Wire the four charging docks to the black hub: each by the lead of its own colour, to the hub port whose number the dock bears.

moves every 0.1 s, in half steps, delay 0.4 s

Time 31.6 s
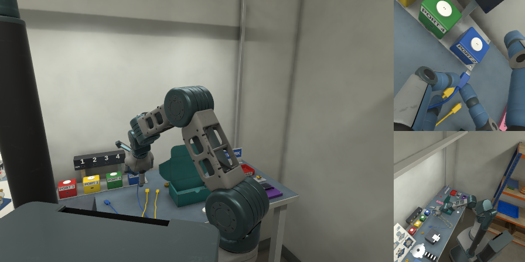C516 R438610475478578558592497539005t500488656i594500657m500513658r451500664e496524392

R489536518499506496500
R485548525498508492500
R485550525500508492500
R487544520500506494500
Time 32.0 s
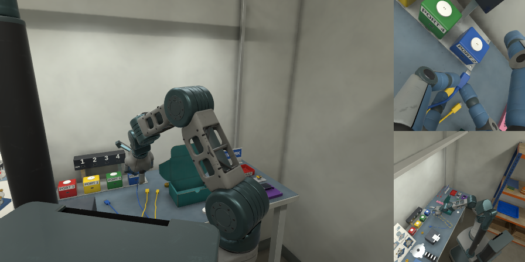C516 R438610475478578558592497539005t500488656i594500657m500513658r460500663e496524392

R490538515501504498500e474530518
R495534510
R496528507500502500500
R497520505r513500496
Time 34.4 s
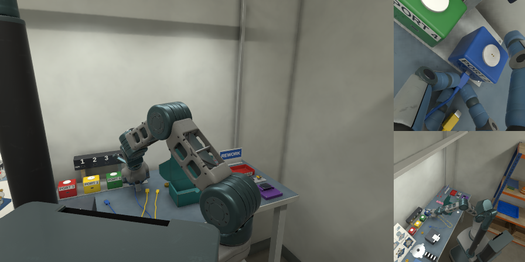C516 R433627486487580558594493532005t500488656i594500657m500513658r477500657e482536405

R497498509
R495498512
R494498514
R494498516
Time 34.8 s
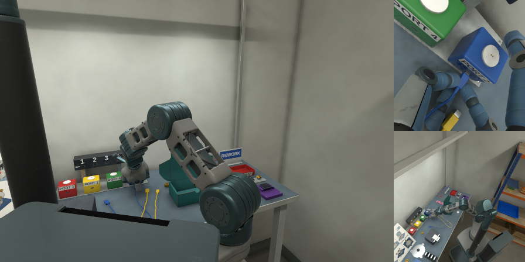C516 R433627486487581558594493532005t500488656i594500657m500513658r477500657e482536405

hold
hold
R498498507
R501498502
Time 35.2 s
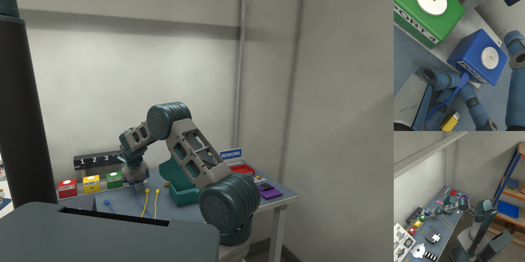C516 R432627487487581558594493532005t500489656i594500657m500513658r476500657e481536406

R501498498
R503498495
hold
hold
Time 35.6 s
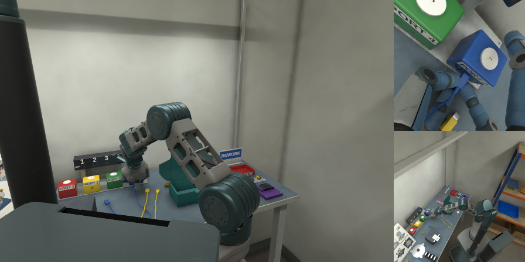C516 R432627487487581558594493532005t500489656i594500657m500513658r476500657e481536406

Rt500516489m500465472r499500500
Rt500485499m500507499
Rt500487497m500509500
Rt500487496m500509500
Rt500494500m500511501
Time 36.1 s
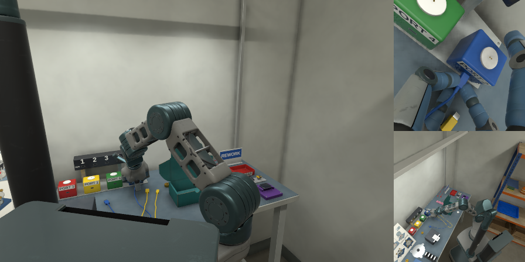C516 R432627487486580558594493532006t500488656i594500657m500513658r476500657e482536405

Rt500501503
Rt500504504m500504500
Rt500504503
hold
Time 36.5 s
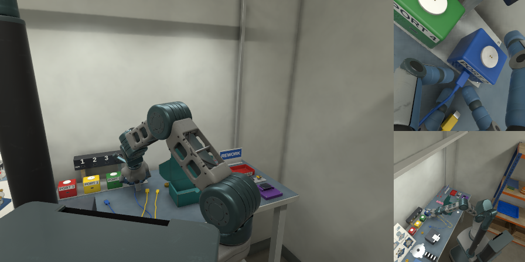C516 R432627487486580558594493532026t500475653i594500657m500520657r476500657e482536405

hold
hold
R506500484
R511498467
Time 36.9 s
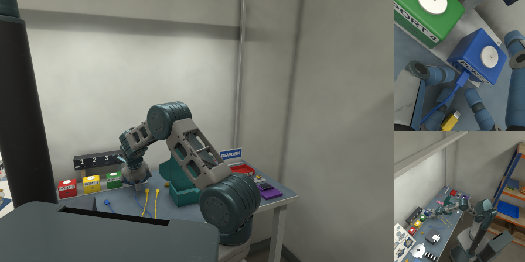C516 R433627487486580558594493532028t500478657i594500657m500525657r475500657e482536405

R513488461
R512480463498500499500
R509468468494500500500
R507460473489500499500
R505460482479500498500
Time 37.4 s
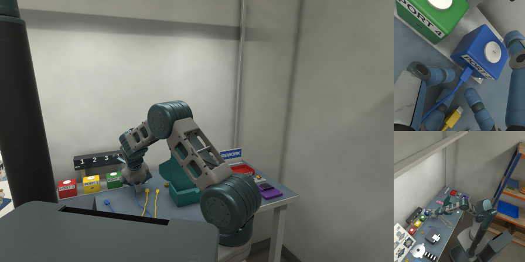C516 R434627483486580558594493532028t500478657i594500657m500525657r476500657e483534402

R503462491470502496500
R503464495467502495500
R503466495469500494500
R501474496476500497500
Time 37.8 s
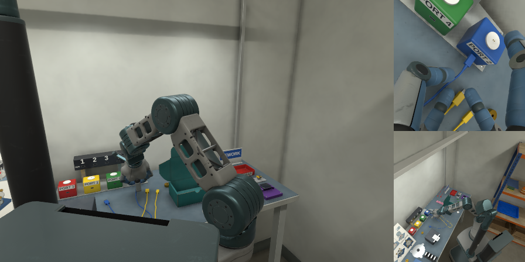C516 R436621476486582555594494532028t500478657i594500657m500525657r476500657e487529397

R501484498485500498500
R502492499492500500500
hold
hold
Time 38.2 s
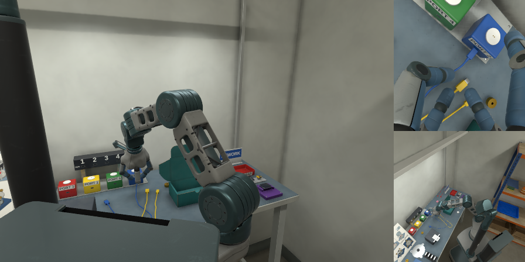C516 R437612474490593534594499533028t500478657i594500657m500525657r475500657e489527402

hold
R501502481494510500500
R505506461484520501500
R510510441475528501500
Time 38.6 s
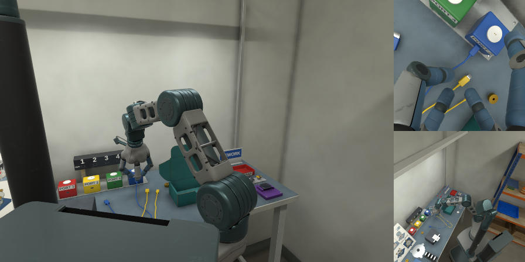C516 R437611473490595529595500533028t500478657i594500657m500525657r475500657e489527403

R518512432471534500500
R530516431468538499500e515504495
R540522436468540497500
R544526445467540495500
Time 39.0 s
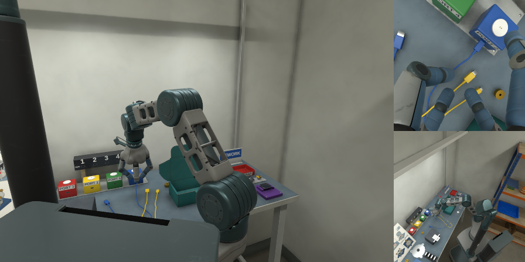C516 R437612468492597523597503523028t500478657i594500657m500525657r475500657e490526402

R543528456471538494500
R538536474482524497500
R532542488
R523542500
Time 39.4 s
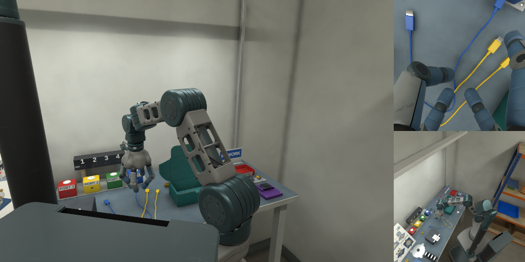C516 R444616453497600502600503494028t500478657i594500657m500525657r475500657e493526402

R511534503
R505524503
R502514501
R500508500500500500500
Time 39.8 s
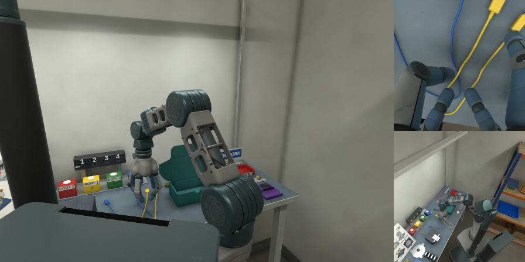C516 R452624448498600492598500480028t500478657i594500657m500525657r475500657e495528404

hold
R500500500
hold
hold
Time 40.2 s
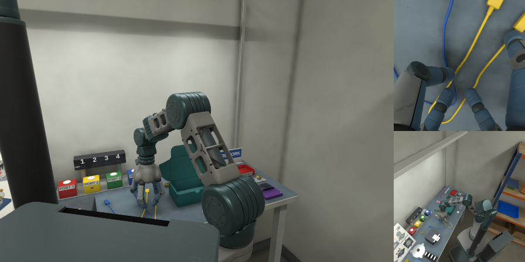C516 R453628448498600492598500480028t500478657i594500657m500525657r475500657e495529404

Ri499500501
R499500496
R499500490i498500501
R499500484i499500500
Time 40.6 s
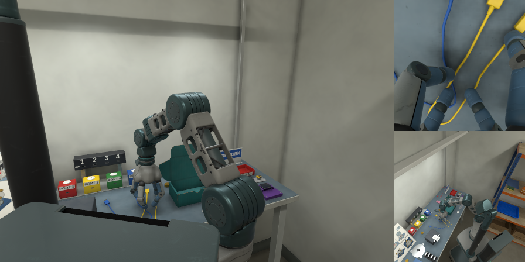C516 R453629448498600492598500480028t500478657i594500657m500525657r475500657e495529405

R498500480
R497500476
R497500476
R498500473i501500500
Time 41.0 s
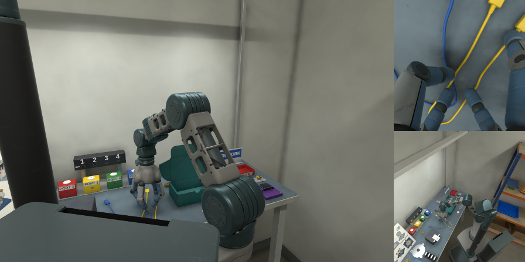C516 R453629447498600492598500480028t500478657i594500658m500525657r475500657e495529404

R499500475
R497500476
R497500476
R497500476
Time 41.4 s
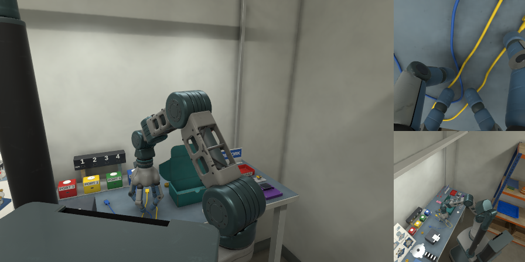C516 R452629442498600492598500480028t500478657i593500658m500525657r475500657e495527401

R497498476
R499500475
R497500476
R497500476
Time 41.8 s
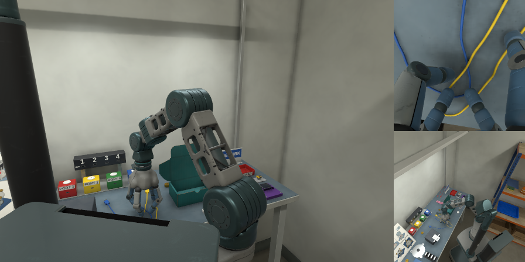C516 R452629437498600492598500480028t500478657i594500658m500525657r475500657e496526398

R496500474
R498500473
R499498475
R499500482
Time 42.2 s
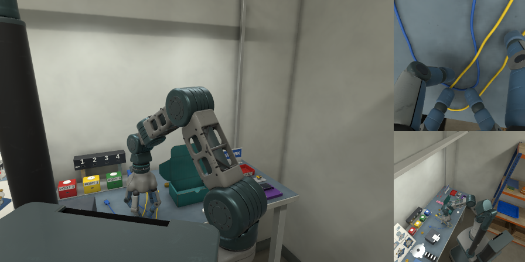C516 R451629432498600492598500480028t500478657i594500658m500525657r475500657e496524395

hold
R499494498
R500482500
R498468499e509500487
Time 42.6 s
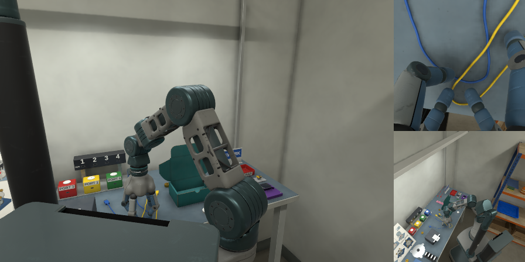C516 R451628426498600492598500480028t500478657i594500658m500525657r475500657e497523392

R493456496e510494485
R493460496
R494480500
R498496501
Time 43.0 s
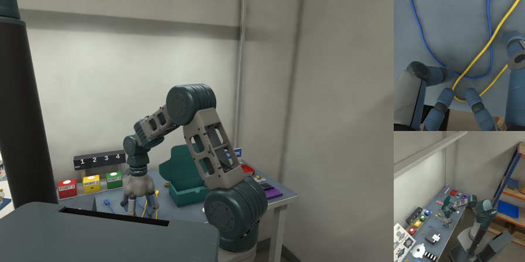C516 R450626425498600492598500480028t500478657i594500658m500525657r475500657e498522390

hold
hold
Ri500500498m500497500r488500500
Ri482500505r477500505
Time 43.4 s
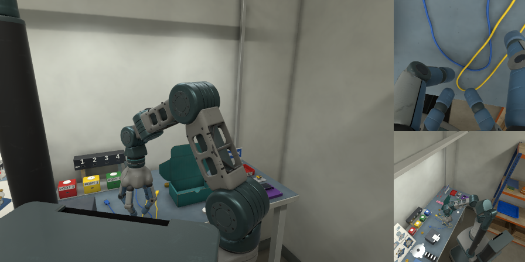C516 R449620424498600492598500480028t500478657i594500658m500525657r475500657e499521389

Ri476500507m500498500r477500505
Ri476500506r477500503
Ri476500504r476500501
Ri476500502r476500499
Ri476500501r476500498
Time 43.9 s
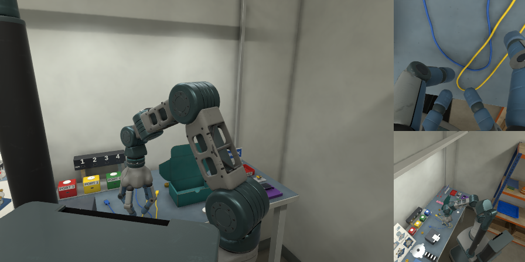C516 R449620424498600492598500480026t500478657i591500658m500523657r467500658e499521389

Ri476500499r476500496
Ri482500498r477500494
Ri487500497r477500493
Ri490500497r477500491
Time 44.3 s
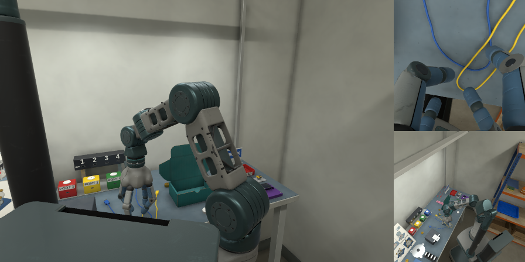C516 R449620424498600492598500480026t500478657i558500665m500522657r435500661e499521389

Ri492500497r478500490
Ri492500496r480500489
R493496504507496502500i493500496r484500491
R486490508516492506500r488500493
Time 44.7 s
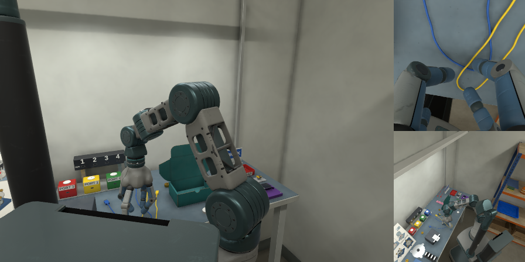C516 R449620424498600492598500480026t500478657i538500663m500522657r412500657e499521389

R477482515530486510500r491500495
R468476520539480512500r492500494
R457470529545474512500r493500494
R445472539547468511500
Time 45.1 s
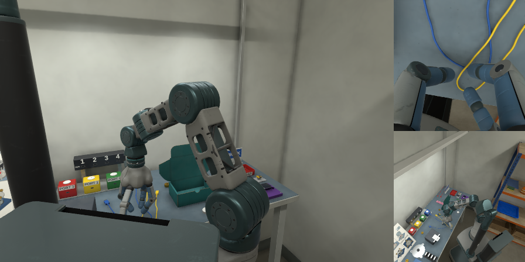C516 R448619425497600495598502482026t500478657i528500659m500522657r386500644e499520387

R429478550541460505500
R418490560530454497500
R411506566509452487500
R413518565487454479500
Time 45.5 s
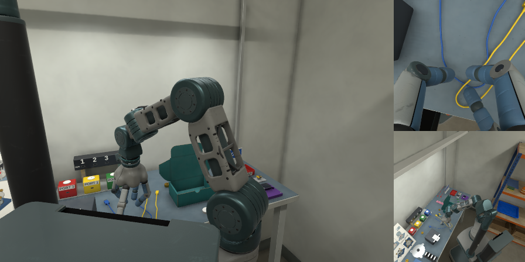C516 R440614431487597522599513500026t500478657i526500658m500522657r377500638e501517380

R425526557478460475500
R443530546477466478500
R463522530481476485500
R477514519486486489500
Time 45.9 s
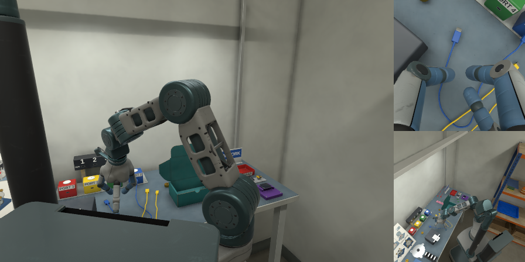C516 R425612442482593532595508531026t500478657i526500658m500522657r377500638e491520387

R490506509494494495500
hold
R502500499
hold
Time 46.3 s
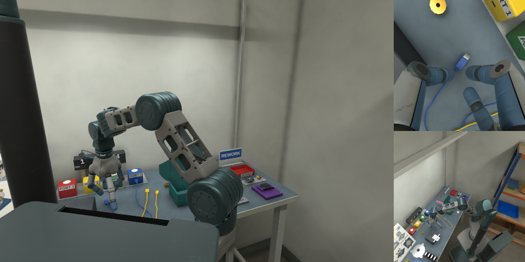C516 R412618452491599513585500553026t500478657i526500658m500522657r377500638e474530404

R498500501500500500500
hold
R500508500500498500500r498500499
R500524500500494500500
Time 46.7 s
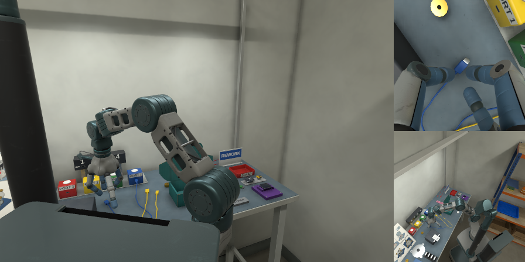C516 R411619453493599510583500556026t500478657i526500658m500522657r377500638e471531407

R500538500500492500500r499500499
R501544502500490500500r498500498
R501538502500492500500
R501530502r499500499
